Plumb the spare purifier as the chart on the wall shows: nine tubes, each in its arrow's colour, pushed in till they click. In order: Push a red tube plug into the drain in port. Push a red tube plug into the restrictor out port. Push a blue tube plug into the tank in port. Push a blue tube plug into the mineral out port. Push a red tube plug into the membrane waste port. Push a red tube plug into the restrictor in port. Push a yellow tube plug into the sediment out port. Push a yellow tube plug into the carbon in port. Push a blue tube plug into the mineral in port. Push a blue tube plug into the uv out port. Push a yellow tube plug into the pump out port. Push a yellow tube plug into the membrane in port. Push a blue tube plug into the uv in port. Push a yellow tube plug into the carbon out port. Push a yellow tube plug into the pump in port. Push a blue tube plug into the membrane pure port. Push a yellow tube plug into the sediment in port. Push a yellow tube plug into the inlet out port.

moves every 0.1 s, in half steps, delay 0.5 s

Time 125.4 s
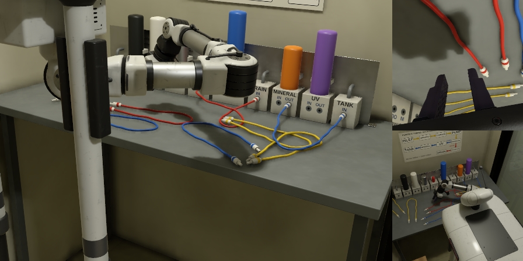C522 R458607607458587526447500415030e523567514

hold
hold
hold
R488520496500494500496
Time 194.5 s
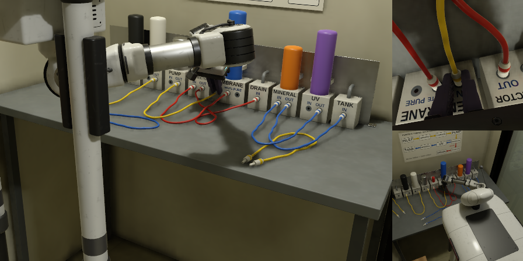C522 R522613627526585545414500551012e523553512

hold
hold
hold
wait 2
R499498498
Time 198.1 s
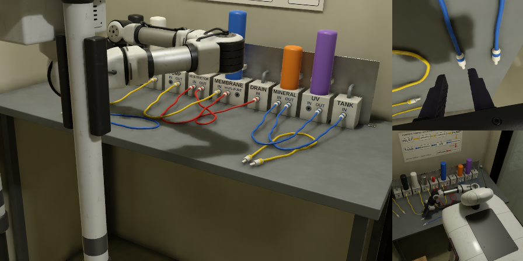C522 R421609595453586518464500407030e519560528

R492520502
R497514502
R498508501
hold
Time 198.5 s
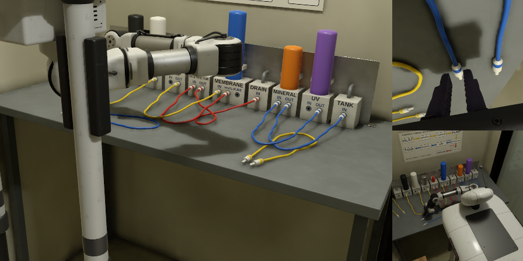C522 R417618595453587517465500406018e517563531

hold
R500502500500500500482
hold
hold
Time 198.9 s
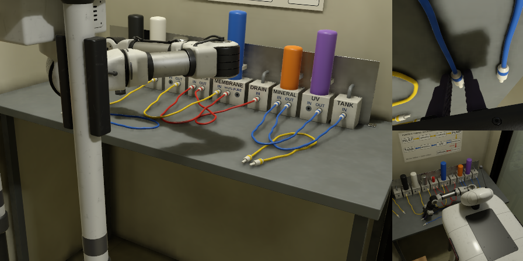C522 R416621595453586517465500406018e517565532

hold
hold
hold
R500488500
R503474501
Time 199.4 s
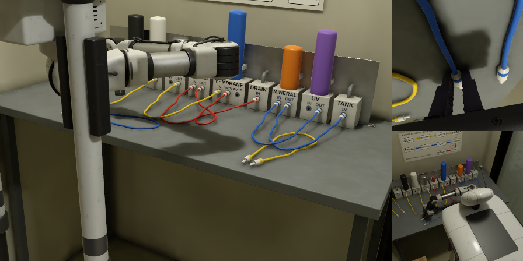C522 R416621595453586518465500406012e517565532

R511450498
R522434494e509466476
R549424485500502500500
R574422476500504500500
R599422467500506500500
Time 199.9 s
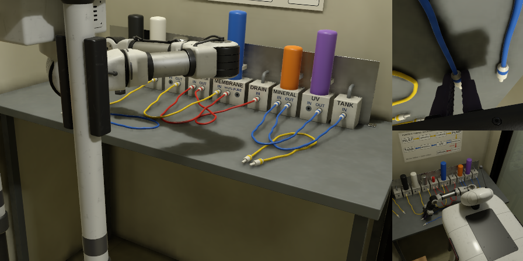C522 R416619595453587517465500406012e517564532

R611426459497508499500e529490385
R616432456497510499500e521490380
R616442456500510500500e511498386
R616466456500512500500e505512388
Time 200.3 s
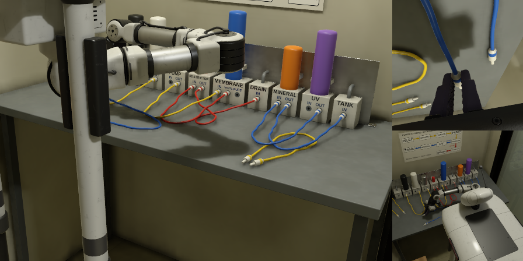C522 R425604592453586519464500407012e521558522

R618486455500514500500e498522392
R617498454499516498500e492522393
R617500454499518498500e486524403
R615500455498520501500e482524408
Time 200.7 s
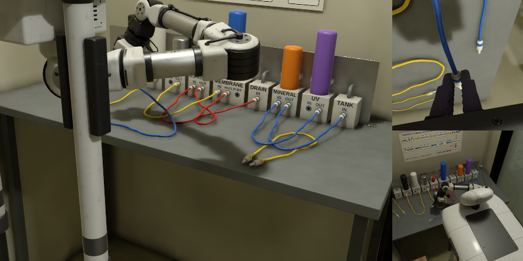C522 R449590583455587521458500409012e525557497

R615500455500522500500e477516416
R614502453499526498500e474510418
R617502454499530498500e473508428
R617500454500532500500e474508437
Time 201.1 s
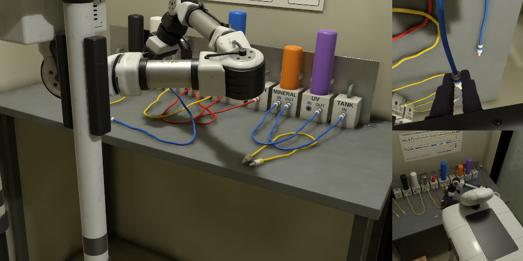C522 R473588573457587526448500415012e524562475

R616500456500534500500e474504445
R615502459499538498500e477500453
R617502462499540498500e480496463
R619500466499544498500e484496470
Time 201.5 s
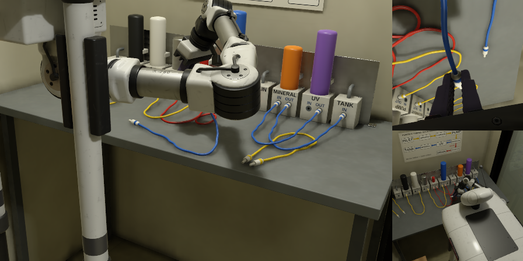C522 R497588564463586534433500426012e518565458

R620500470500546500500e488494479
R620502479500548500500e494486490
R623504492499550498500e503484505
R624516512499554498500e513488522
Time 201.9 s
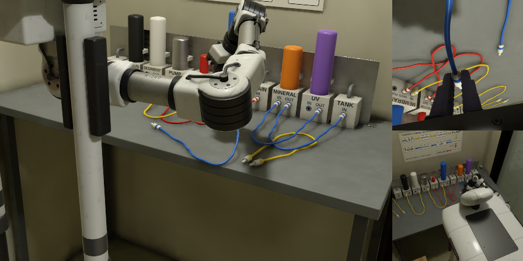C522 R521588555473586542416500446012e513566448

R624530535499556498500e523488542
R617546563499558498500e533490562
R609556584499558498500e538494582
R594560602501558497500e540498597
